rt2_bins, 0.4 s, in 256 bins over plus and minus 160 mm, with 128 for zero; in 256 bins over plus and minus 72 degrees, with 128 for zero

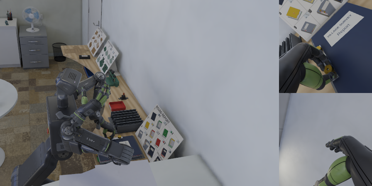R 140 -298 1511, 32 76 56, 75 -56 34, 96, tips 15 -12 123, 21 106 124, 4 106 125, -13 107 122, -28 104 102. L 342 104 848, 1 1 -100, -99 14 -1, 14, tips 20 -32 124, 23 -64 126, 5 -58 124, -10 -43 56, -22 -42 51. Base. Camera -91 -1352 2117, 35 80 -50, 93 -34 10

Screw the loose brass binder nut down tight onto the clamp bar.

0 128 128 128 128 128 128 0 128 128 128 128 128 128 128 128 128 128 128 128 128 128 128 128 128 128 128 128 128 204 138 148 135 129 112 132 127 119 131 128 128 128 128 128 128 128 128 128
